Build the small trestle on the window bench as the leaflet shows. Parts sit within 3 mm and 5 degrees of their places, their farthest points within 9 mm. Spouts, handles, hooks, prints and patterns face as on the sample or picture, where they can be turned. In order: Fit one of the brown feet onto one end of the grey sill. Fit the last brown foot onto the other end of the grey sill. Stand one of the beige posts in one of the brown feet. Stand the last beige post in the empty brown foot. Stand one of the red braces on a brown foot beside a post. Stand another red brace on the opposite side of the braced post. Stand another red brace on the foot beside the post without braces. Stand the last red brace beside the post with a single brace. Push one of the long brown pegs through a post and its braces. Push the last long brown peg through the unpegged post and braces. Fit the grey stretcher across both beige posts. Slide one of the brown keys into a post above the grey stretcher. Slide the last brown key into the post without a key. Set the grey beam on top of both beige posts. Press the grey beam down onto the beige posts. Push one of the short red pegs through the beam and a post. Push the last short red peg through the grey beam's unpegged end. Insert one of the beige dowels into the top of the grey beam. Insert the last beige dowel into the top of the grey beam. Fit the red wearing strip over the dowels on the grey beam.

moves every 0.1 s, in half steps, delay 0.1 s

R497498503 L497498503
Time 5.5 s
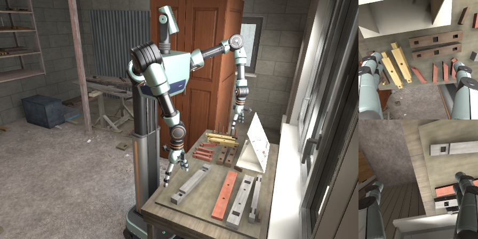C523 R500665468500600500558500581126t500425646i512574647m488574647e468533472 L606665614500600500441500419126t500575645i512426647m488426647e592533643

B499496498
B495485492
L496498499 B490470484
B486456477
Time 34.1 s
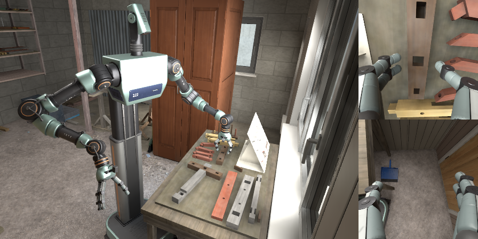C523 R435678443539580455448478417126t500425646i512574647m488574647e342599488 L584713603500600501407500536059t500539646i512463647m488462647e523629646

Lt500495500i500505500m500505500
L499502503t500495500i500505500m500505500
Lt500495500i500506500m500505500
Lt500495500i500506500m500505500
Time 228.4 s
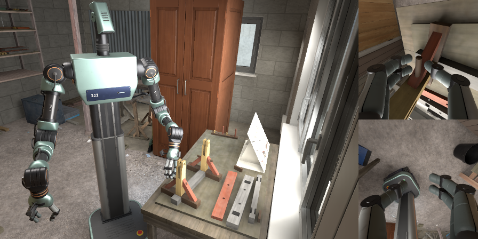C523 R362697433487599511401488495038t500472645i512527647m488527646e340639501 L495695506493584447547550573021t500520645i512481646m488482646e471641611

L479502522
L475504526
L474504527t500496500i500504500m500503500
L474502527t500495500i500505500m500504500
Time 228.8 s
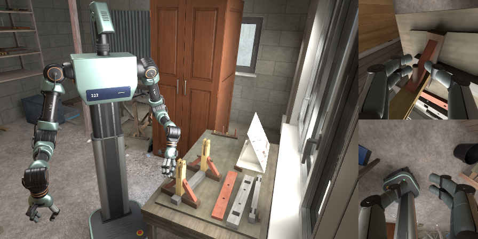C523 R362697433487599511401488495038t500472645i512527647m488527646e340639501 L490696511493584447547550573021t500519645i512482646m488481646e467639616

L478502523t500495500m500499500
L488500514t500495500i500505500m500498500
L497500506t500495500i500505500
L507498496t500493497i500505498m500507498
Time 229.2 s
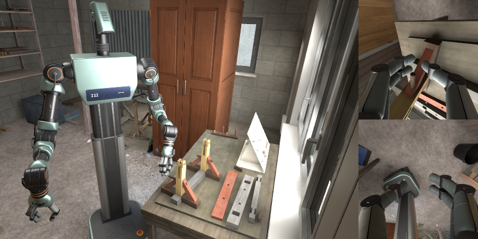C523 R362697433487599511401487495038t500472645i512527647m488527646e340639501 L487696514493584447547550573011t500513645i512488647m488481646e464638619

L517498489t500498500i500502500m500503500
L520498487m500504501
L520500487m500503501
L517498489m500504500
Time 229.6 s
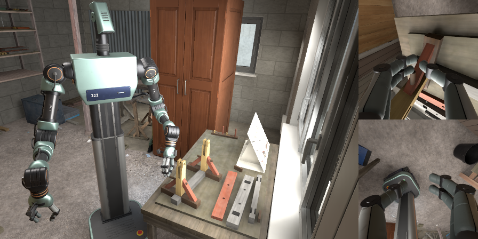C523 R362697433487599511401487495038t500472645i512527647m488527646e340639501 L490696511493584447547550573006t500511645i512490646m488485647e467639617

L513498493t500495498i500504498m500504498
L507498496t500500501i500501500m500503500
Lt500501500
Li500498501
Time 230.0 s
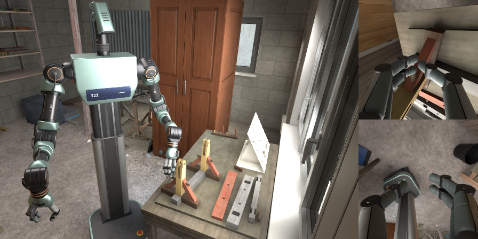C523 R362697433487599511401488495038t500472645i512527647m488527646e340639501 L493696509493584447547550573002t500510645i512491646m488490646e470640615

Lt500501500
R499496501 L497498506
R494480497493498501500 L488490517
R488462493486494502500 L478482526t500505500i500496500m500496500
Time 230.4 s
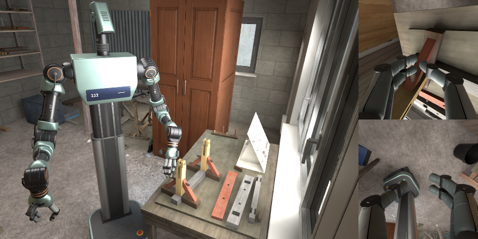C523 R362695432487599509401487494038t500472645i512527647m488527646e340639501 L492695510493584447547550573004t500511645i512490647m488490647e469639617

R478440488479490504500 L476476533501498501500t500513500i500487500m500487500
R474424484473490503500 L486476535503494503500t500514500i500486500m500485500
R472418482470488503500 L513480526505488506500i500489500
R474422481470488506500 L542480516510482510500t500505500
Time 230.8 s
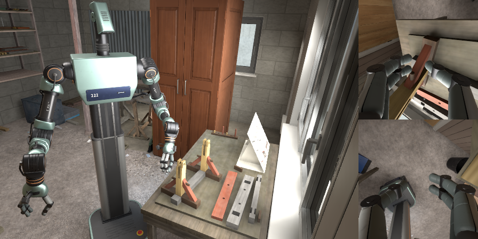C523 R357680428484598489402483490038t500472645i512527647m488527646e331639504 L490691517494585448543549576030t500524645i512477647m488477647e472635623

R481436482477490505500 L566478509512476513500m500498500
R488454487483494502500 L578476507512470513500
R493476496 L581474501512468513500
R496492501 L579470497512468513500
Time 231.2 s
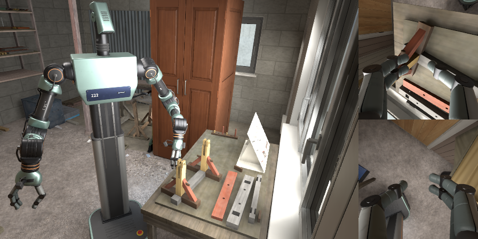C523 R354670425483595475403479487038t500472645i512527647m488527646e325637505 L503687518495589454524546586034t500526645i512475647m488475647e487630623

L577468494511468512500
L577468491510468510500
L578468487510466510500
L576468484508466509500
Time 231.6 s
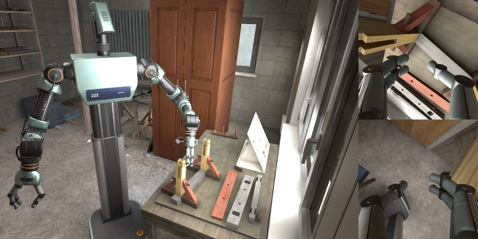C523 R353670425483595475403479487038t500472645i512527647m488527646e324637505 L523680516498592461495539592034t500526645i512475647m488475647e507621616

L576466481507468510500
L574466480507468510500
L572464477505466511500
L567464475504466510500
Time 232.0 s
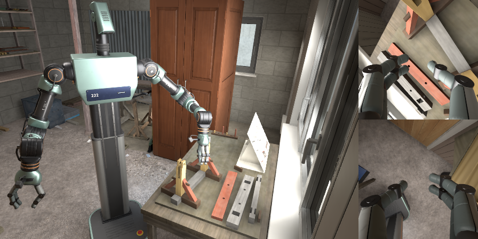C523 R354670425483595475403479487038t500472645i512527647m488527646e324637505 L539673511499594466469532589034t500526645i512475647m488475647e513620607

L567464475504466510500
L566466474504466510500
L562466472502466511500
L560466471502466511500
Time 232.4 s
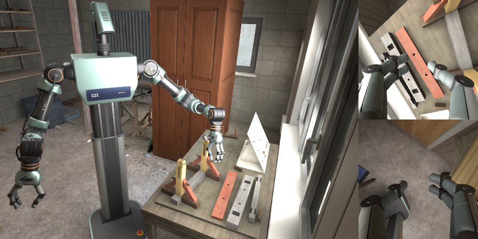C523 R354670425483595475403479487038t500472645i512527647m488527646e324637505 L554665505499595468445526579034t500526645i512475647m488475647e517620594

L559466469502466511500
L553468469501468513500
L550468472500468511500
L546470470500470511500
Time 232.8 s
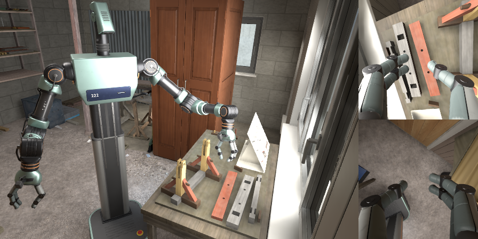C523 R354670425483595475403479487038t500472645i512527647m488527646e324637505 L566659498497595468425519563034t500526645i512475647m488475647e519617579

L536476477500476508500
L525484482498482507500
L512490492
hold
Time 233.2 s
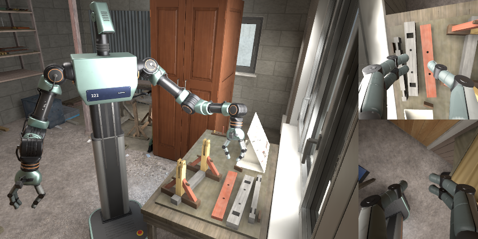C523 R354670425483595475403479487038t500472645i512527647m488527646e324637505 L573655494496594467416514552034t500526645i512475647m488475647e521614570

hold
hold
hold
B499503498
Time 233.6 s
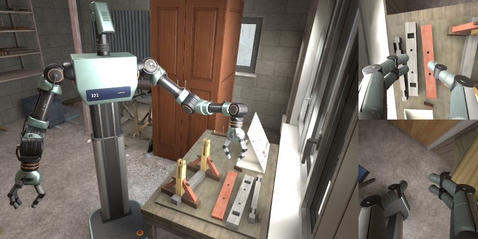C523 R353670425483595475403479487038t500472645i512527647m488527646e324637505 L572655494496594467416515552034t500526645i512475647m488475647e521614571

B497513494
B495526488
R504494507499500501500 L505500509 B493539482
B491550477
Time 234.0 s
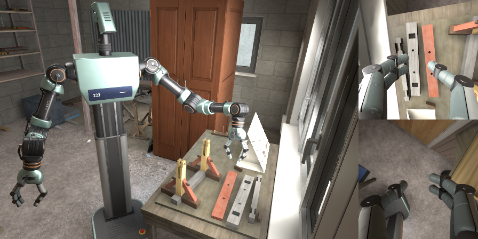C523 R355671432482596476403480490038t500472645i512527647m488527646e329637513 L576655493496595468418515555034t500526645i512475647m488475647e528614573

B489558474
B489560473
B489559473
B490556473
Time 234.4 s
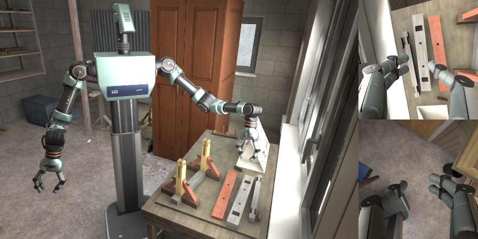C523 R367670451480595477402479498038t500472645i512527647m488527646e346637534 L593656495493594468423515562034t500526645i512475647m488475647e549614577

R494502498 B491549477
B493537482
B495526488
B498511494
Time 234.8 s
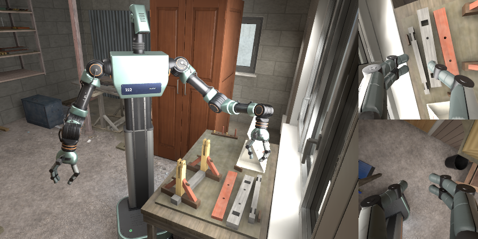C523 R375670464478595478402479504038t500472645i512527647m488527646e358637547 L602656494490594468426515566034t500526645i512475647m488475647e563614578

hold
hold
hold
hold
